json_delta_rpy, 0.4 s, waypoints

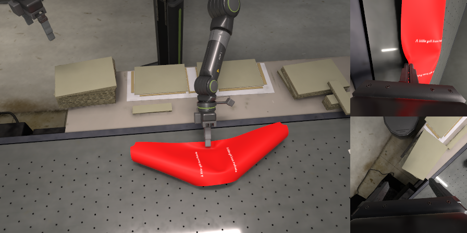R 590 57 320, 0 0 -100, 0 100 0, 110. L 436 663 27, 51 49 -71, 51 50 70, 2. Camera 866 872 919, -42 -35 -84, -64 77 0

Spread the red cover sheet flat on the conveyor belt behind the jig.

{"right": {"position": {"x": -0.3, "y": 0.0, "z": 0.1}, "rotation": {"roll": 0.1, "pitch": -0.1, "yaw": 0.0}}, "left": {"position": {"x": -0.8, "y": -0.5, "z": 6.2}, "rotation": {"roll": 0.9, "pitch": -1.1, "yaw": 0.5}}}
